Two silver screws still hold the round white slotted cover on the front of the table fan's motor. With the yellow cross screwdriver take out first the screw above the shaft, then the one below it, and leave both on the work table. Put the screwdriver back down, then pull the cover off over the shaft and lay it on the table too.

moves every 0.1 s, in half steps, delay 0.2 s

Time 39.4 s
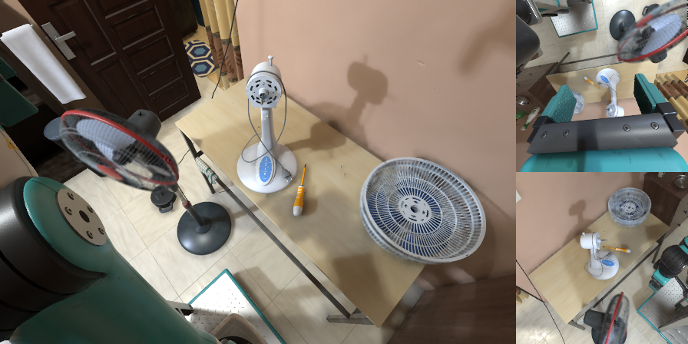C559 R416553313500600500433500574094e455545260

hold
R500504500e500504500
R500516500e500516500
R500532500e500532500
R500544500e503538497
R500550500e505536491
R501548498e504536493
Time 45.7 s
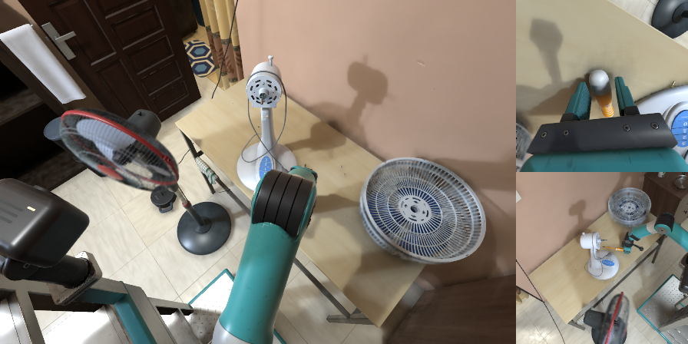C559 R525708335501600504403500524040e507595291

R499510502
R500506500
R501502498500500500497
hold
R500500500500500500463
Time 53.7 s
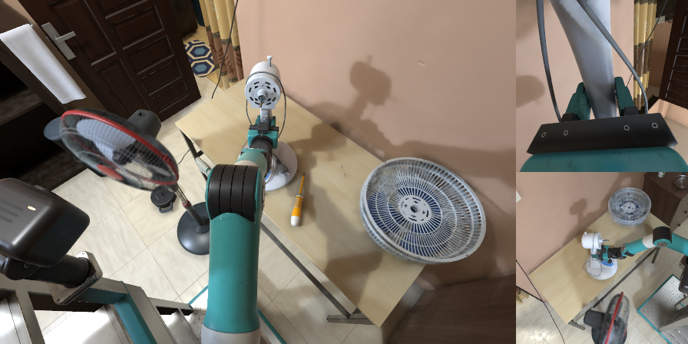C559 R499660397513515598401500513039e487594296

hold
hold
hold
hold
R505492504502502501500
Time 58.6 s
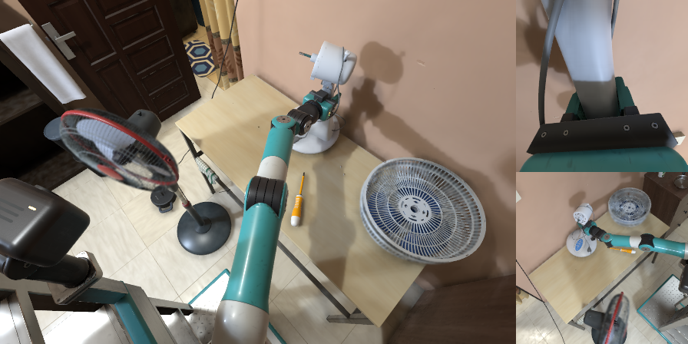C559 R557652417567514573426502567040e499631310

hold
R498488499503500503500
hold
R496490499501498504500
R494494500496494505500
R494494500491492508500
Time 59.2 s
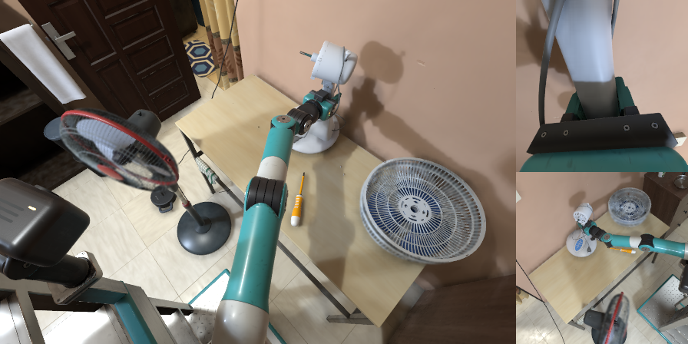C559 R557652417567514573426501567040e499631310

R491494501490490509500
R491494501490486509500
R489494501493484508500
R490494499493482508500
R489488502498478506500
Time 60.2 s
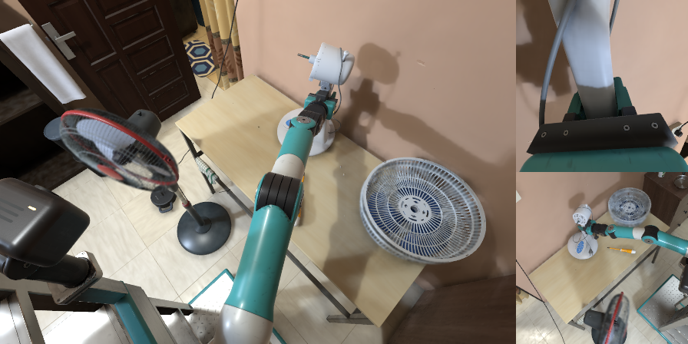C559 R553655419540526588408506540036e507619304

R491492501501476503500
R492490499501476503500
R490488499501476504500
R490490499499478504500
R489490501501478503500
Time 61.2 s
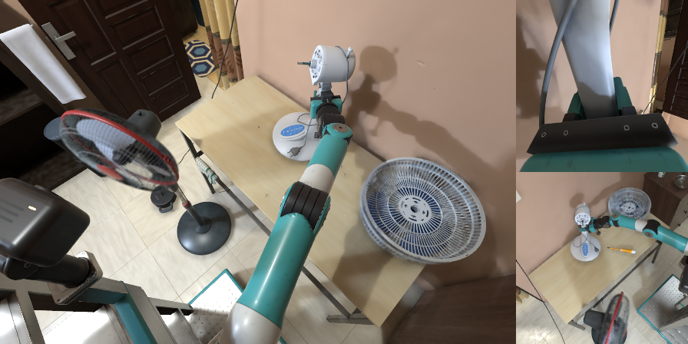C559 R548655419501528596400505500036e520626301

hold
R501490498496500505500
R499490497
R499490497501500504500
hold
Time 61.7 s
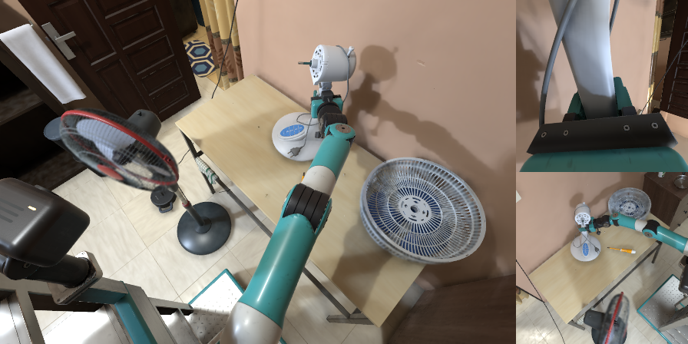C559 R549655419500528596400504499036e521627301

hold
hold
hold
hold
R498488495
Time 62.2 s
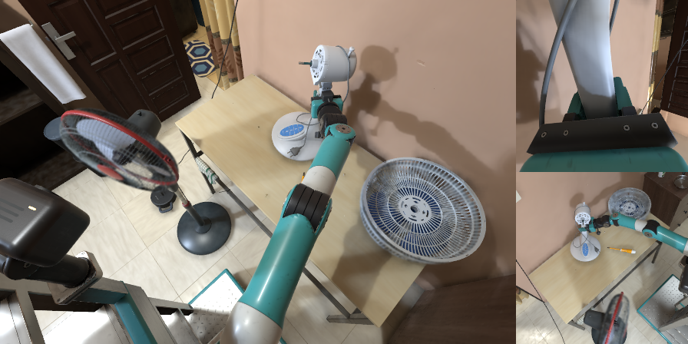C559 R549654419500527596400504499036e521628301

hold
hold
hold
R499490497
hold
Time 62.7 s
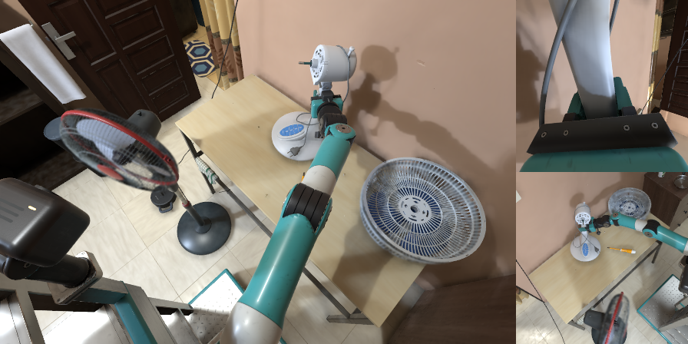C559 R548654419500527596400504499036e521627301

R497490497497498503500
R493492496495496502500
R491492495493494502500
R487492494491492501500
R487494494489490501500
R487494495492490499500
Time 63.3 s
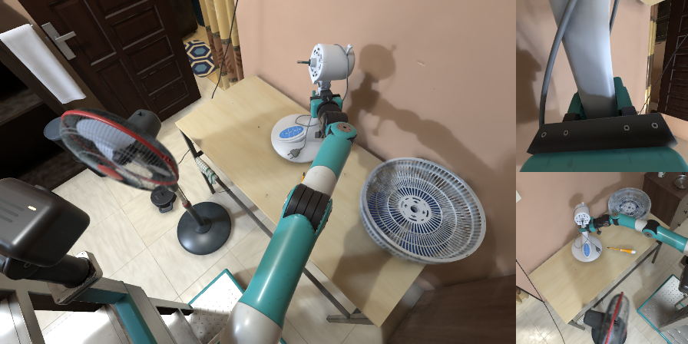C559 R546655418495534594400505493036e521628301

R491498495496494501500
R492502493499496504500
R494502492499496504500
R495502490
R496500492497498503500
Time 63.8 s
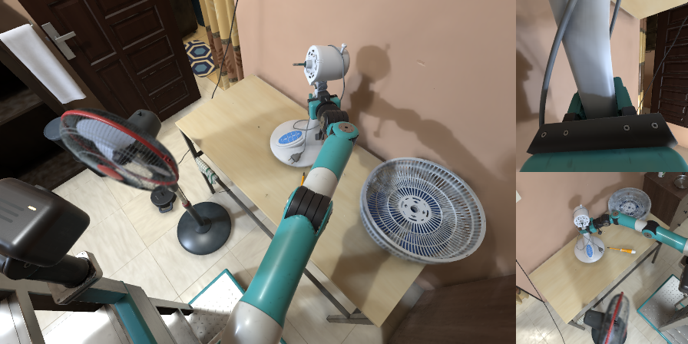C559 R544657418490537593401506487036e522631301

R496496494497498503500
hold
hold
hold
hold
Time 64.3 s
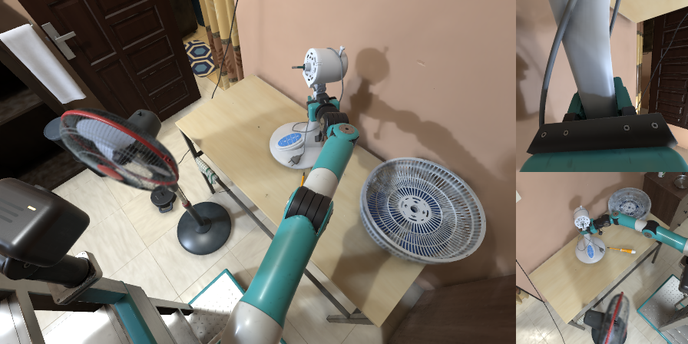C559 R544658417489537592401506486036e522631301

hold
R499502497500500500528
hold
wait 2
R500510494496504505500
R501514485497514509500
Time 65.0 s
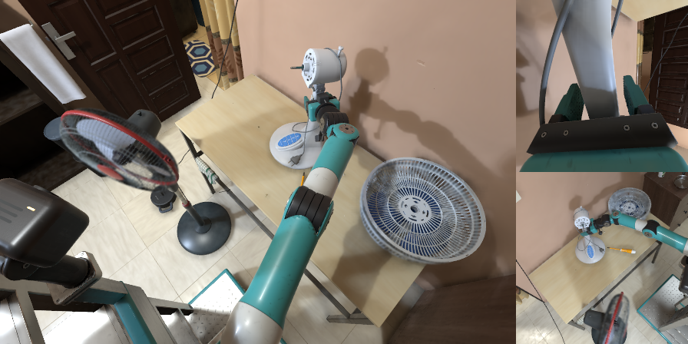C559 R544658417490537592401507486064e522630301

R500516481495522509500
R501522479494530506500
R501524484492534504500
R502522488493536502500
R503518492493536502500
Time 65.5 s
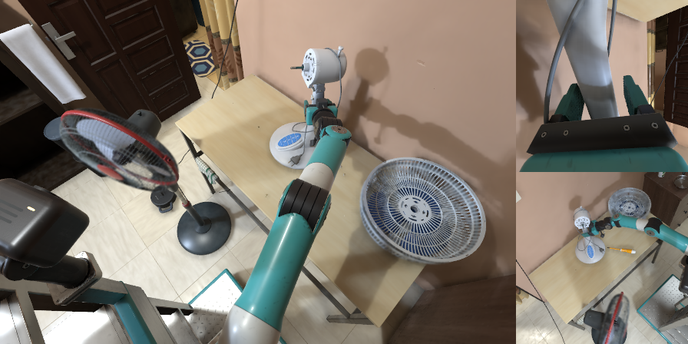C559 R544663413505540591400500505064e515615299

R502516494493536502500
R501510496496536501500
R501506498497538501500
R503502499498538499500
R503502499498538499500
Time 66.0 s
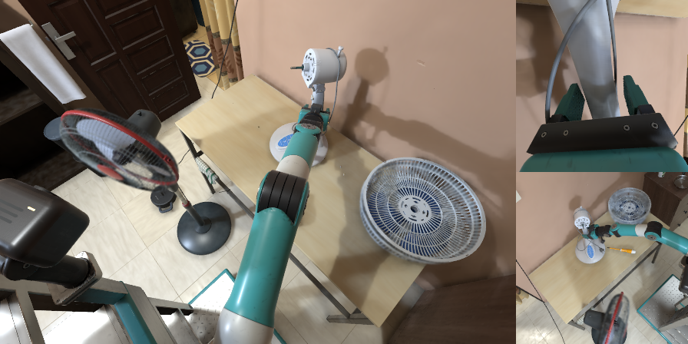C559 R545666411534545583407500538064e504613303

R502502501500538500500
R504502501500536500500
R504502501500534500500
R502500501500530500500
R500500500500520500500
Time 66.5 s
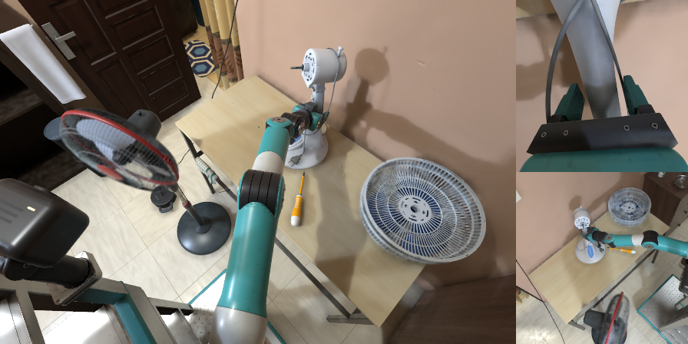C559 R546667411559546566426500567064e494623309

R501500498501510498500
hold
R500500500500500500500
hold
hold
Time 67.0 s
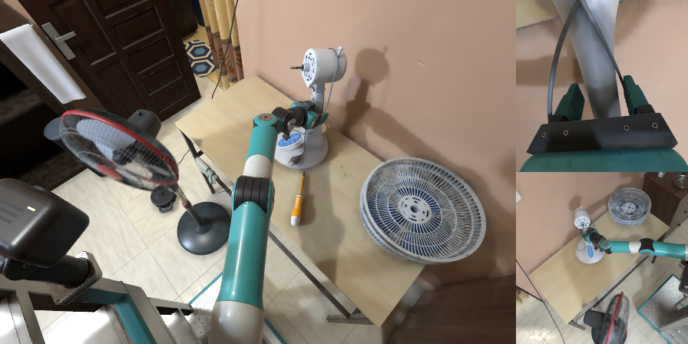C559 R546667411567545558435500576064e492631311

hold
hold
R500500500
R502502501
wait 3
R499500502500500500490
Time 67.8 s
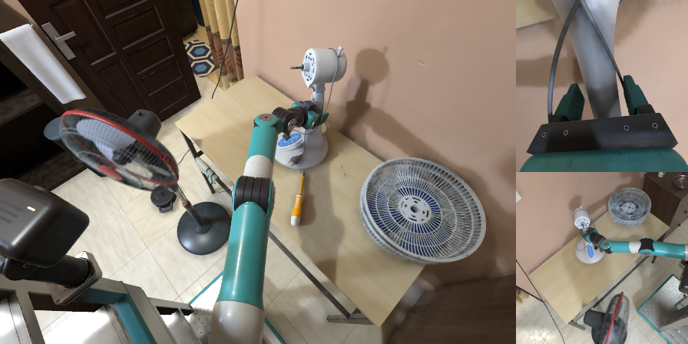C559 R546667411567545558435500576064e492631311

R499500504500500500460
R499502502500500500460
R499502502500500500490
R499502502500500500490
R499500502500498500490
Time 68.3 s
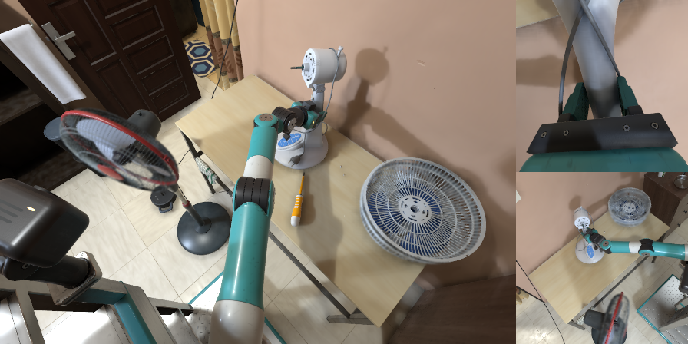C559 R546667411568545558435500576046e492633311

R499496502
R499492502
R499486502
R499480502
R499474502
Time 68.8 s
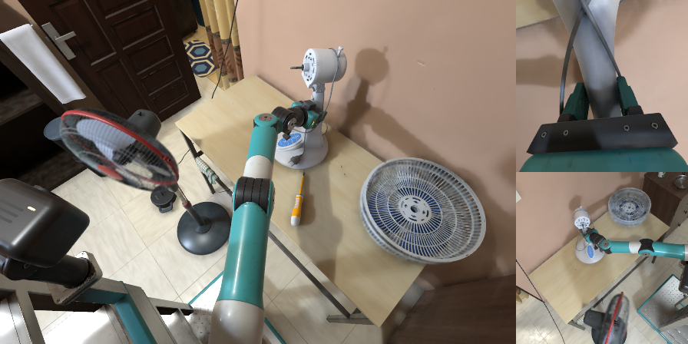C559 R546667411568546558435500576046e492633311

R499470502503500499500
hold
hold
hold
hold
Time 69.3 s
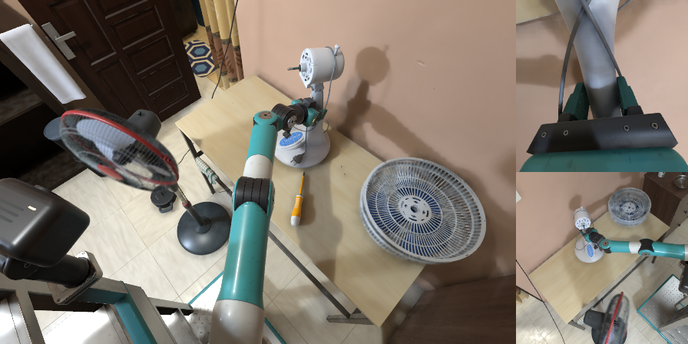C559 R546665411567546557435501576046e492633311

R500488500502496501500
R502488501501494503500
R504488499501490504500
R504490501501484504500
R506490500499482504500
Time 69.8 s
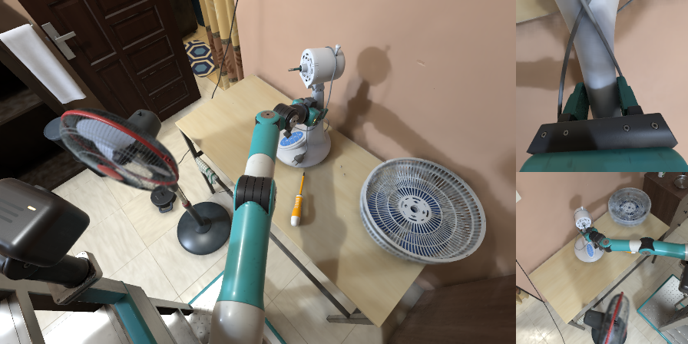C559 R547665412564548560432500573046e493628310

R513490500497480503500
R516490501499478504500
R518480502501476504500
R520480503501476504500
R522482503501476503500
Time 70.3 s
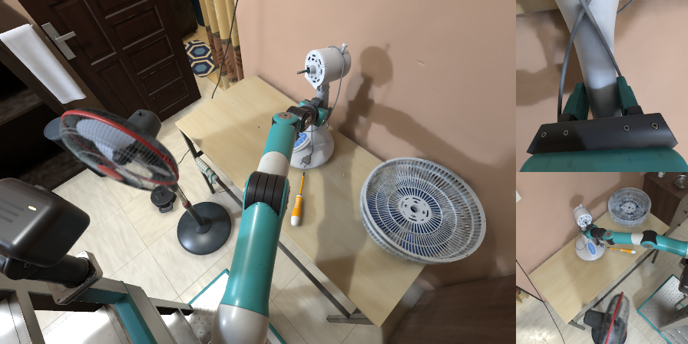C559 R551665413551550571419500558046e501621307

R521488505503476503500
R521486505501478503500
R522488503501480504500
R520488505501480503500
R514486503504484501500
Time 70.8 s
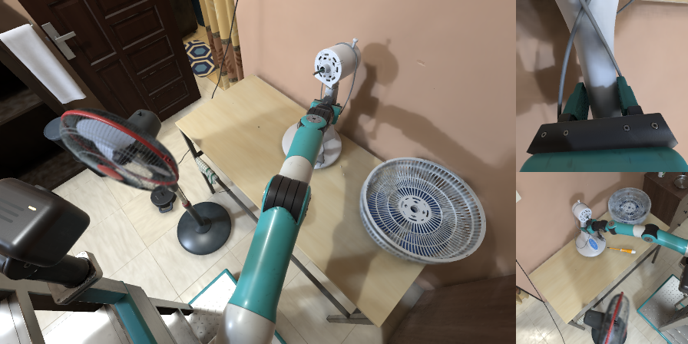C559 R557664415534551579408499540046e512623304

R506488500502490501500
hold
R501490496
R499488497499500504500
hold
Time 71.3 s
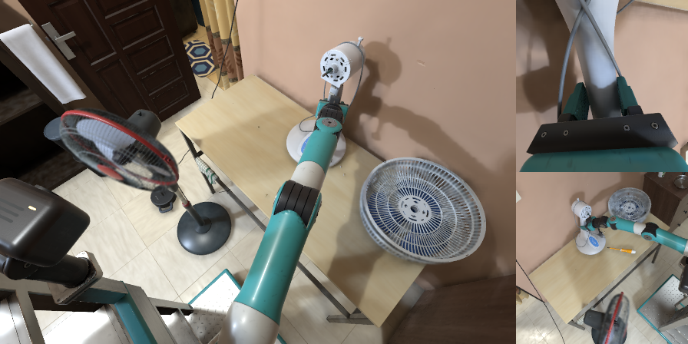C559 R560664416527550582405499532046e516627303

hold
hold
R497490497499500504500
hold
hold
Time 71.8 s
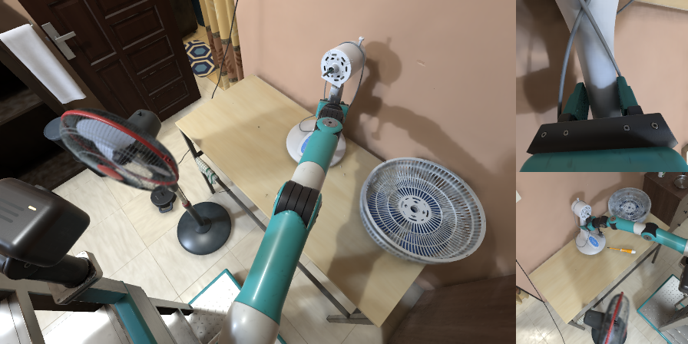C559 R560664416527550582405498532046e516628303

hold
hold
R498486495
hold
R498486495
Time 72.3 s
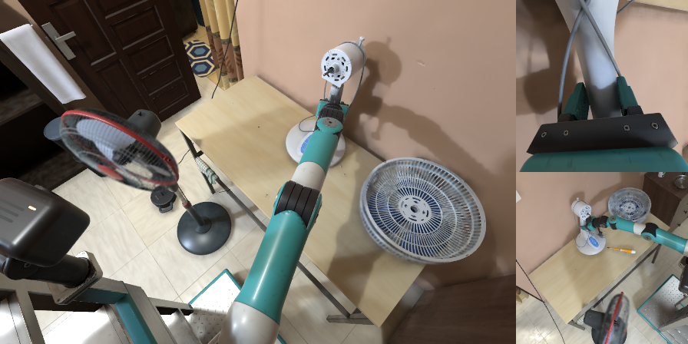C559 R560664416527550582405498532046e516628303

hold
hold
hold
R499492497
R499496497497498501500
R499500497
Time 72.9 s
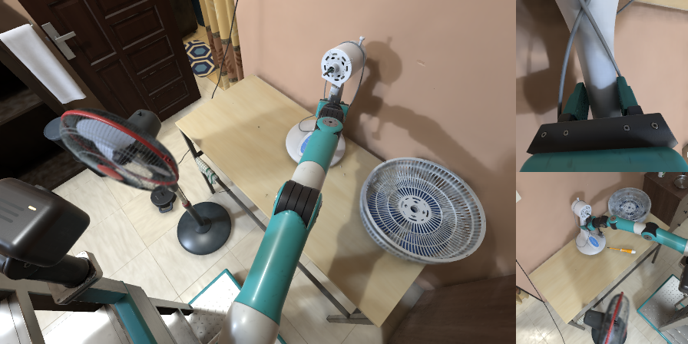C559 R560664416527550582405498532046e516627303

R498498499497498501500
R498496499499498502500
R501496498499498502500
hold
hold
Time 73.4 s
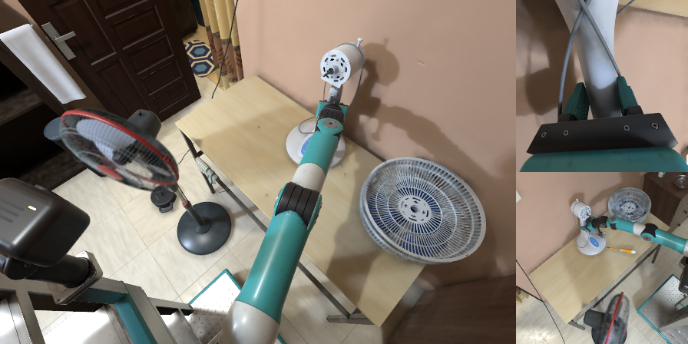C559 R560666416525552582405499530046e517631304

R499492497
hold
R500500500501498496518
hold
hold
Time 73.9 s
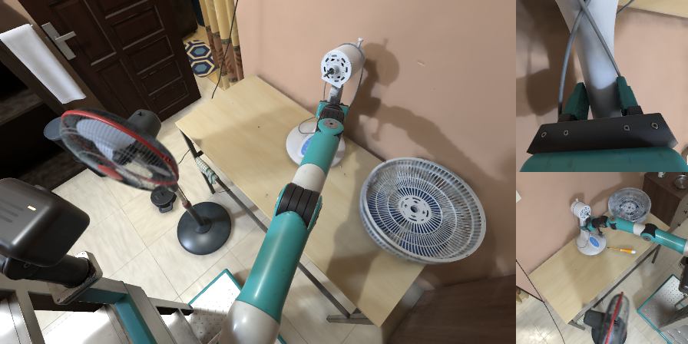C559 R560664416526550582405500530064e517631304

R499510497499500502500
hold
R496506488503500499500
R492508474505500498500
R485506452505500498500
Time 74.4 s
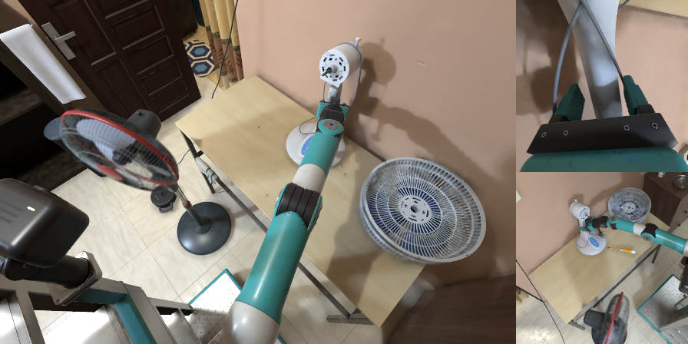C559 R559666414526549583405500530063e517628303

R479506433504500499500
R475500424
R475506419497500501500
R469512417491500501500
R467520419484498505500
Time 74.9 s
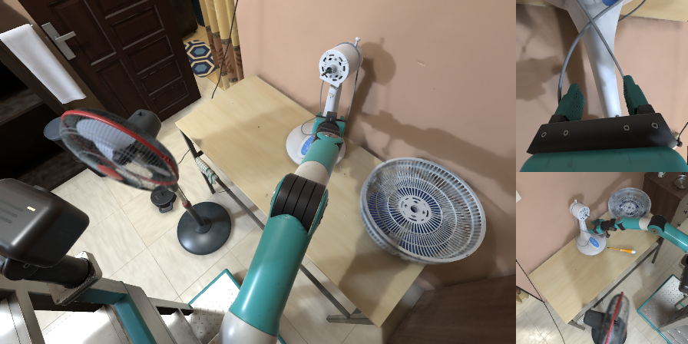C559 R553668395526548584405500530064e514603294

R462532415473498510500
R460542414464500511497
R458546414460500512500
R459548412460498512500
R457548411460498512500
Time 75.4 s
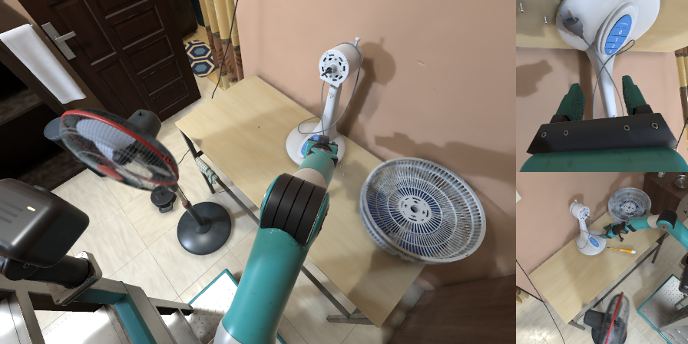C559 R543677371521571568404500529061e510590286

R455546410459498514500
R457546409459498514500
R459546412460498512497
R457544411460498512500
R457544411459498514500
